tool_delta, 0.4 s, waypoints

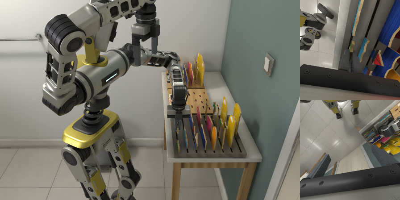R -16 370 873, 0 100 0, 48 0 88, 110. L 133 842 1064, 1 100 0, 100 -1 -1, 5. Base. Camera 927, -1 54 84, 100 1 0

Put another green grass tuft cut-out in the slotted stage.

R500500500 L584503468501500500495 B500500500
